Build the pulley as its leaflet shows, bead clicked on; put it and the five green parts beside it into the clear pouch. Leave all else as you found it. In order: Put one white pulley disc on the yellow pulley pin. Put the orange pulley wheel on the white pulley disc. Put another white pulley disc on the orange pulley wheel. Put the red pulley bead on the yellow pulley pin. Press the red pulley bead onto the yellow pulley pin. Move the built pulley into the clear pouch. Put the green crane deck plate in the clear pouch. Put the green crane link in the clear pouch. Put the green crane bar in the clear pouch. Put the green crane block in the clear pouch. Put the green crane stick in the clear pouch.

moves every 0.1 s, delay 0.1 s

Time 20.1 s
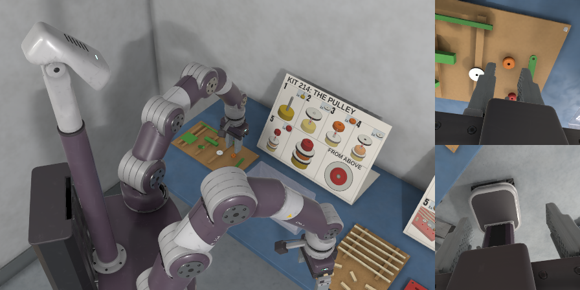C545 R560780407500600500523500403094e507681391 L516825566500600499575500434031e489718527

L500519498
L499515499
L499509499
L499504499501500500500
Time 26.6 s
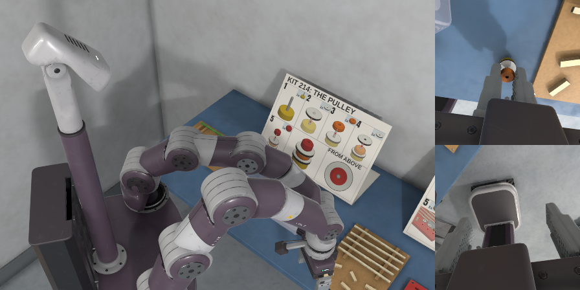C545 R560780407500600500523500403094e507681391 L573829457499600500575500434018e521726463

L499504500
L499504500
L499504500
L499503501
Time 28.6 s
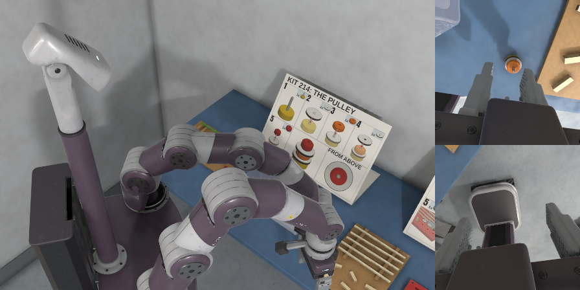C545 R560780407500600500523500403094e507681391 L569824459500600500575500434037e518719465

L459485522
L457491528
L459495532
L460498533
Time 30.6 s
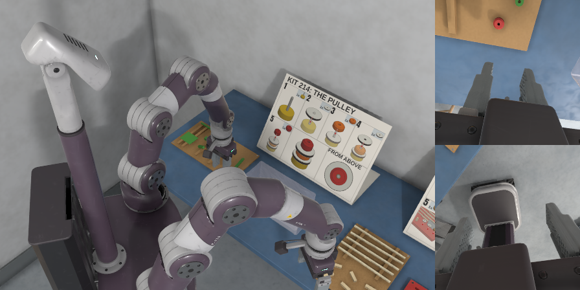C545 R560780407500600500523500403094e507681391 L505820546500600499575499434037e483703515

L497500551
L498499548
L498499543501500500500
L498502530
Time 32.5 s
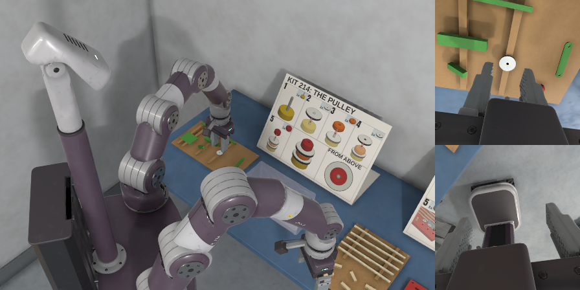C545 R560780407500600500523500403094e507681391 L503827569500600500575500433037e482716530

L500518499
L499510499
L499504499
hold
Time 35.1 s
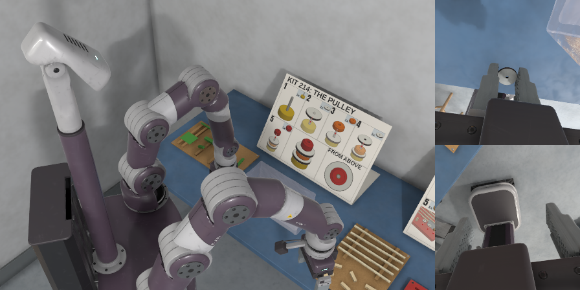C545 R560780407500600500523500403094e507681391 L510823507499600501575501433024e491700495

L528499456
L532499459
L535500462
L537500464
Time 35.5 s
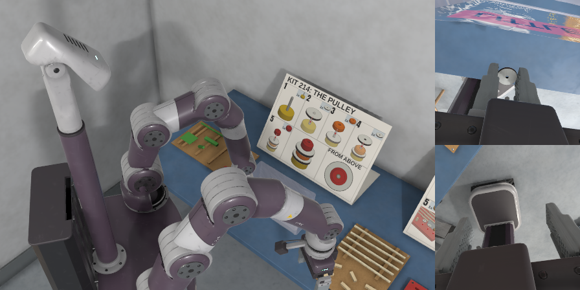C545 R560780407500600500523500403094e507681391 L525823489499600500574501433024e499702483

L538500464
L539500465500500499500
L539499465
L539499465
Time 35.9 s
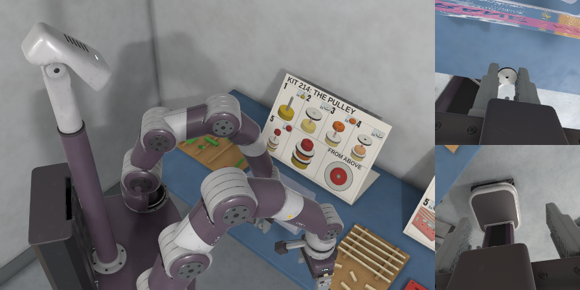C545 R560780407500600500523500403094e507681391 L544823472499600501574501433024e506706473

L539500466
L542500470
L545500475
L544500482
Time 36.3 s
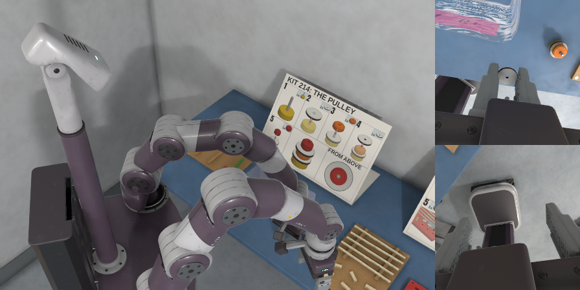C545 R560780407500600500523500403094e507681391 L561823460499600500575501433024e514714465

L540501488
L527504494
L513507497
L504505499
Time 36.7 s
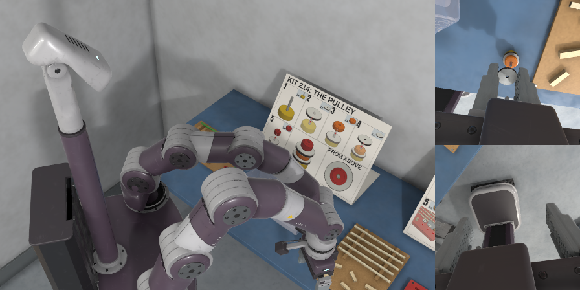C545 R560780407500600500523500403094e507681391 L573825457499600500574500433024e520723463

hold
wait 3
L499499501
hold
L499499501
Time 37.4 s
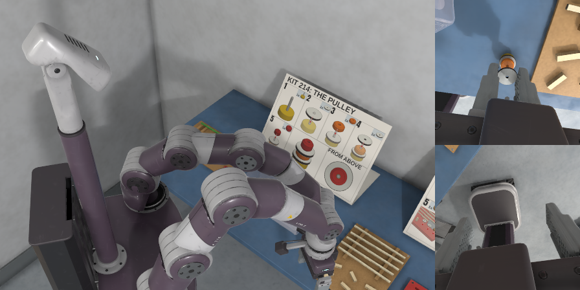C545 R560780407500600500523500403094e507681391 L573825457500600500574500433024e520723464

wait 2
L499500500
L499502500
L499504500
L499504500
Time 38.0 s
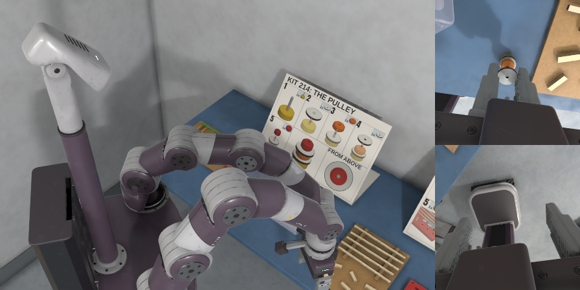C545 R560780407500600500523500403094e507681391 L573827457500600500574500433024e521724464

L499504500
L499504500
L499504500
L499503501
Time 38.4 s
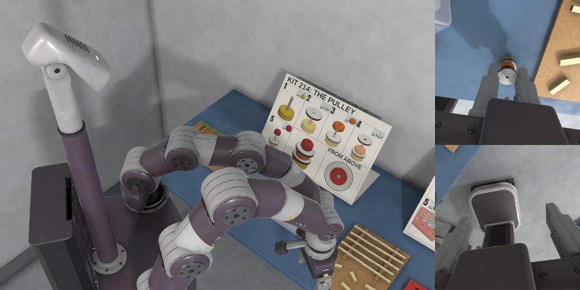C545 R560780407500600500523500403094e507681391 L573829457500600500574500433024e521726463

L500503501
L500503500
L499503500
L499503500
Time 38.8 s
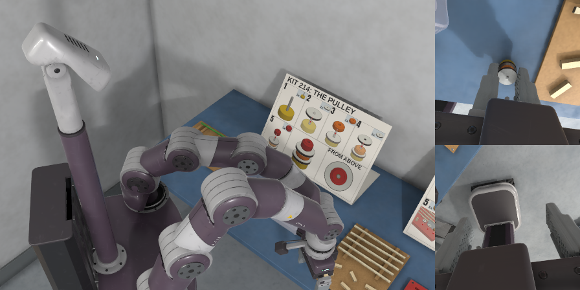C545 R560780407500600500523500403094e507681391 L573831457500600500574500433024e522727463

L499502500
hold
hold
hold
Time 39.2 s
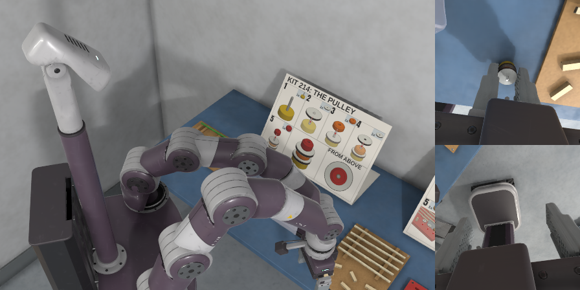C545 R560780407500600500523500403094e507681391 L573831457500600500574500433024e522728463

L498499500500500500510
hold
hold
hold
L499496501
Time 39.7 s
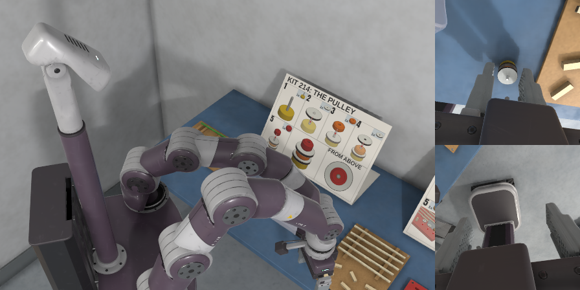C545 R560780407500600500523500403094e507681391 L573831457500600500574500433034e522728463

L499489501
L494483503500500500493
L481481508
L469483515
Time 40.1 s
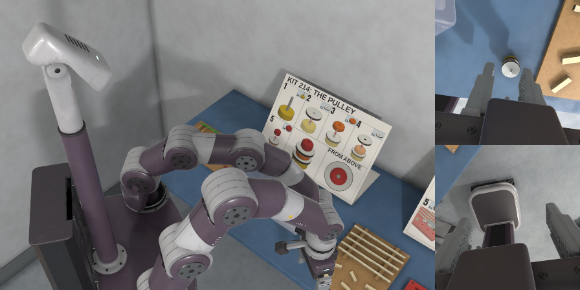C545 R560780407500600500523500403094e507681391 L568824460500600500574500433027e519721464

L461487521
L457492527
L457497531
L458499534
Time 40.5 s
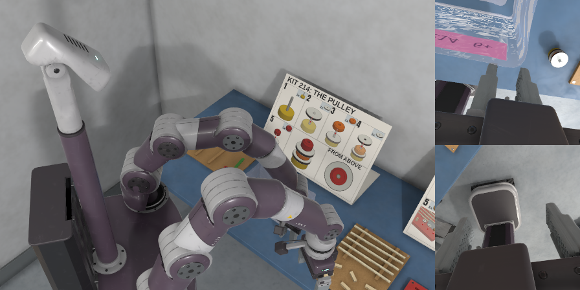C545 R560780407500600500523500403094e507681391 L550822472501600500574499433027e510709471

L459499535
L460499535500500501500
L459499535
L459499535
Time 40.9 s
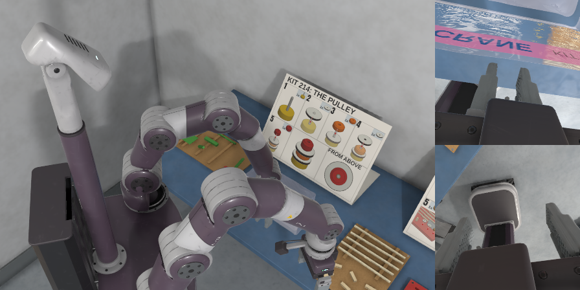C545 R560780407500600500523500403094e507681391 L534822485501600499575499433027e502703480

L460499534
L461499535
L463500538
L467500541
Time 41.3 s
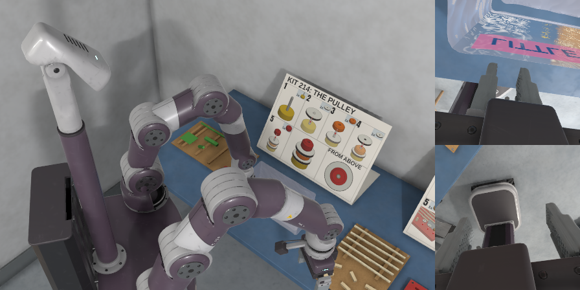C545 R560780407500600500523500403094e507681391 L516822503501600499574499433027e493700491

L473499544
L479499547
L487500550
L493500552
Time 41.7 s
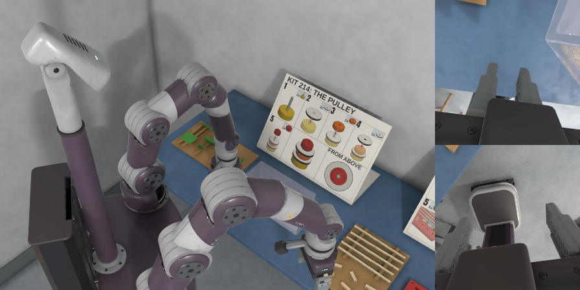C545 R560780407500600500523500403094e507681391 L508822521500600499574499433027e487700504

L498500553
L502500552
L503499548
L502501539501500500500
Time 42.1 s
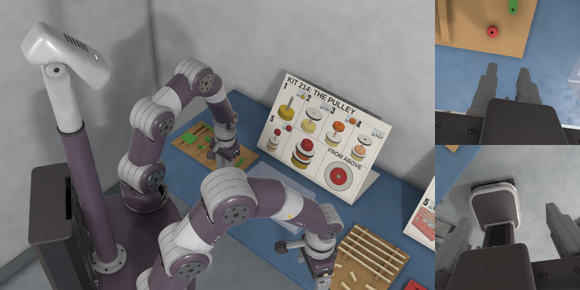C545 R560780407500600500523500403094e507681391 L508822544500600499574500433027e485705516

L501504524
L500506511
hold
hold
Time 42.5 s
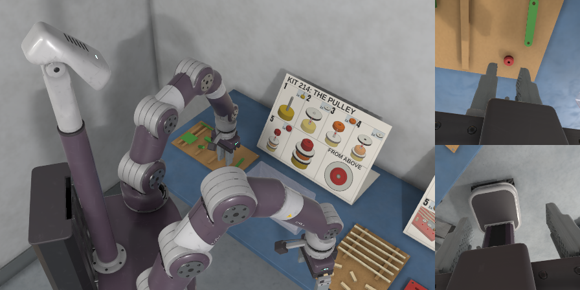C545 R560780407500600500523500403094e507681391 L508824551500600499575500433027e486709520

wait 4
L500499499
hold
hold
L499503499
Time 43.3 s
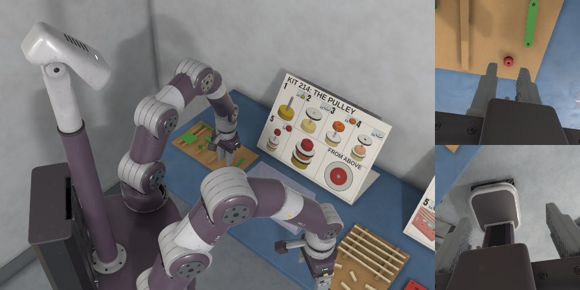C545 R560780407500600500523500403094e507681391 L509824551500600500575500433027e486709520

L500508498
L500514499500499500500
L500518499
L499515499
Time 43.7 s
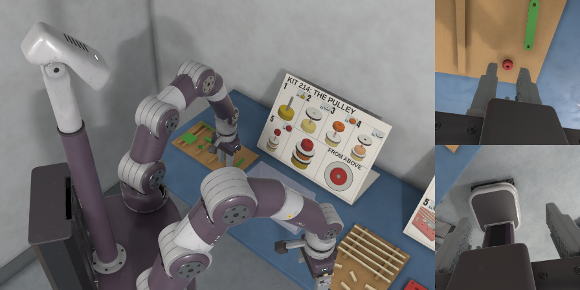C545 R560780407500600500523500403094e507681391 L509829551500600500575500434027e488713522

L499509499
L499504499
hold
hold
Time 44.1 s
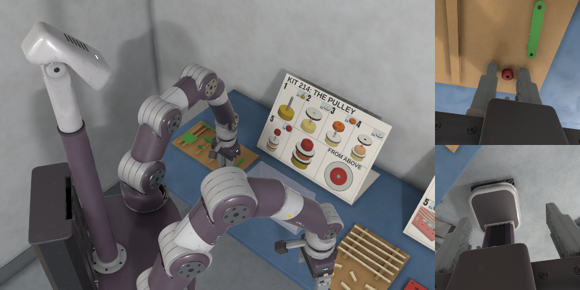C545 R560780407500600500523500403094e507681391 L509833550500600500575500434027e488715523

L500498499500500500473
hold
hold
hold
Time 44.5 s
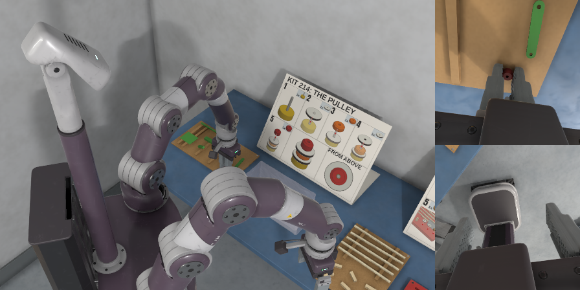C545 R560780407500600500523500403094e507681391 L509833550500600500575500434014e488715523

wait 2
L499491499
L499483496
L496480485
L494482471
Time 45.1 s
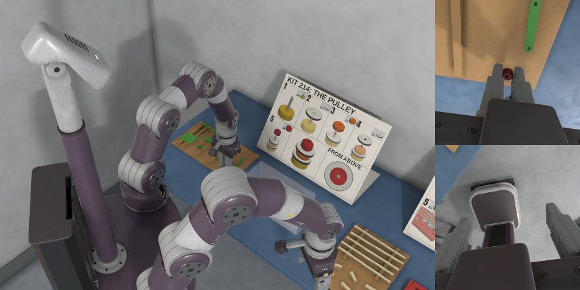C545 R560780407500600500523500403094e507681391 L508826546500600500575500434014e487710519

L493486459
L492491451
L496493448
L502494448
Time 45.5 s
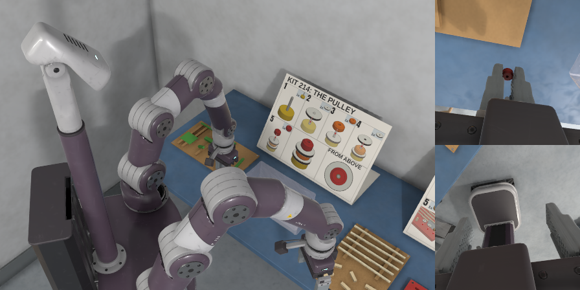C545 R560780407500600500523500403094e507681391 L507823525500600501575501434014e486702508

L511496450
L520497453
L528498457
L534499461
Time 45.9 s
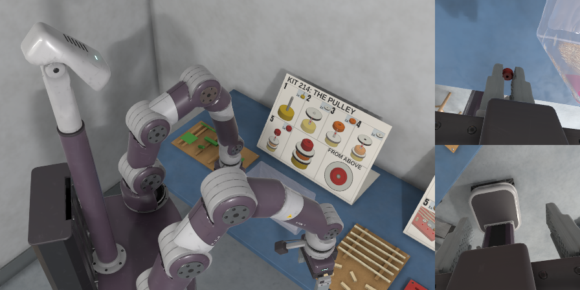C545 R560780407500600500523500403094e507681391 L517822505499600500575501434014e492700495

L538500464
L539500465
L539500464
L539499464500500499500
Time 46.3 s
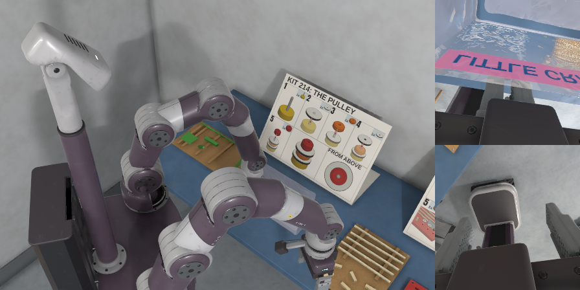C545 R560780407500600500523500403094e507681391 L535822490499600500575501434014e501703484

L539499465
L540500465
L540500465
L539500465
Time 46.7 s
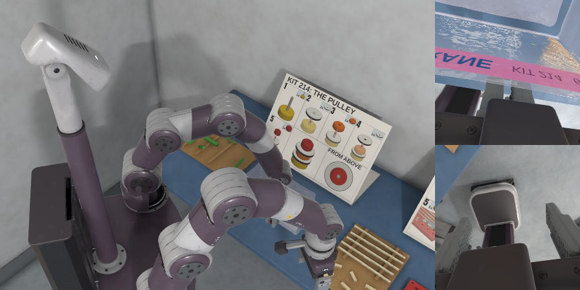C545 R560780407500600500523500403094e507681391 L550822477499600501575501434014e509708475

L539500465
L539500465
L537500467
L532501472
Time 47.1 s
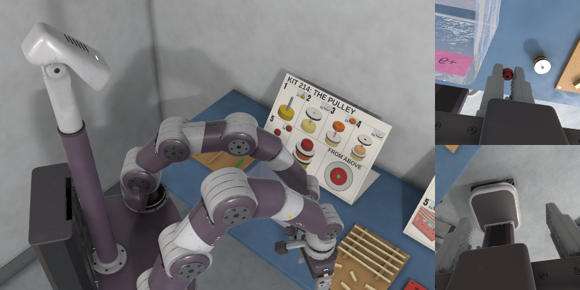C545 R560780407500600500523500403094e507681391 L567822462499600500575501434014e517717466

L521504481
L510506490
L503504497
hold
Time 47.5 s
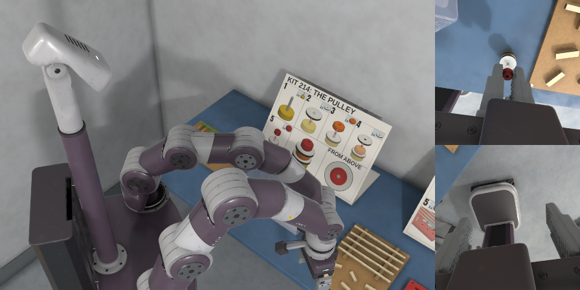C545 R560780407500600500523500403094e507681391 L573824457500600500575500434014e520722464

L499500500
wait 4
L499499501
hold
hold
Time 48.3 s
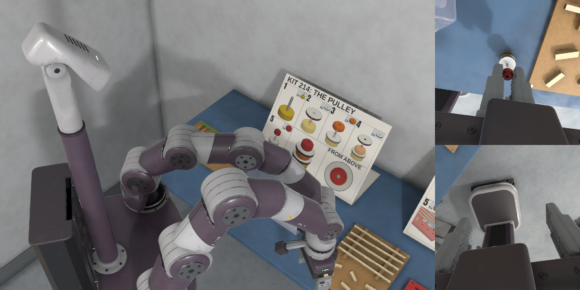C545 R560780407500600500523500403094e507681391 L573824457500600500575500434014e520722464

hold
L499501500
L499503500
L498504500
L498504500
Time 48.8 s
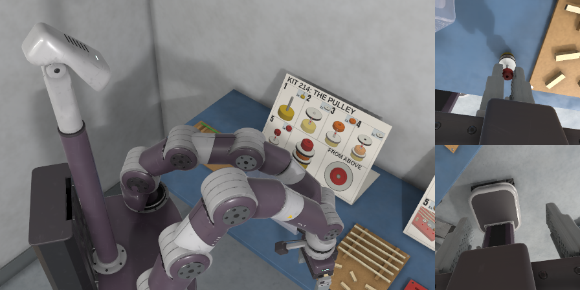C545 R560780407500600500523500403094e507681391 L573825457500600500575500434014e520723464

L499505500
L499504501
L499503501
L499503500
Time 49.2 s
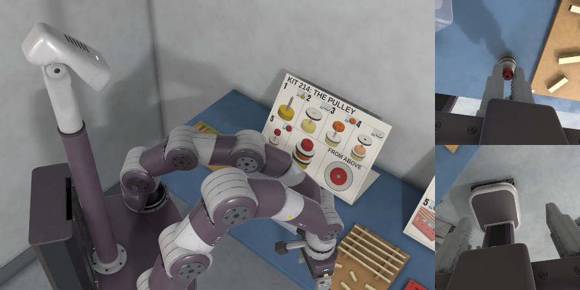C545 R560780407500600500523500403094e507681391 L573827457500600500575500434014e521725464

L499503500
L499502500
hold
hold
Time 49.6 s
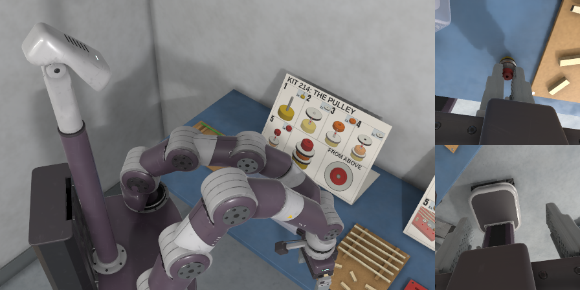C545 R560780407500600500523500403094e507681391 L573828457500600500575500434014e521726463

L499500500500500500510
L499500500500500500507
hold
hold
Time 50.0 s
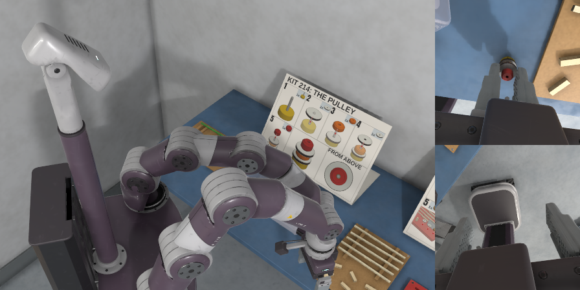C545 R560780407500600500523500403094e507681391 L573829457500600500575500434021e521726463

L499498501
L499496501
L499494500
L499493500
L499494500
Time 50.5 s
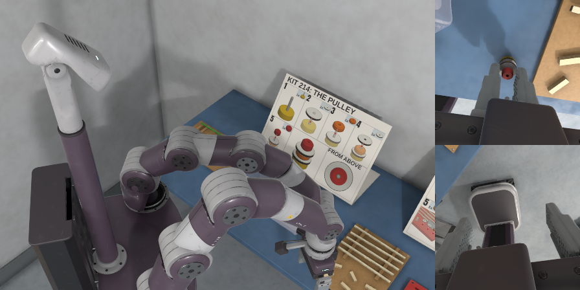C545 R560780407500600500523500403094e507681391 L573827457500600500575500434021e521724464

L499496500
hold
hold
L499499500500500500479
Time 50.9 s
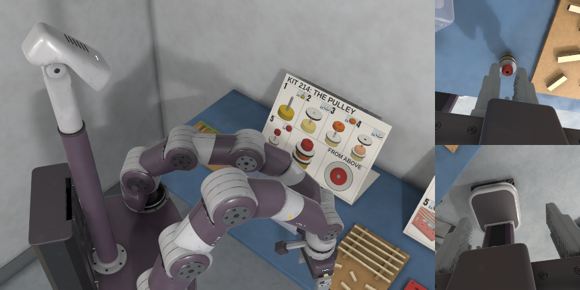C545 R560780407500600500523500403094e507681391 L573826457500600500575500434021e521724464

hold
hold
hold
L499500501
L499502501
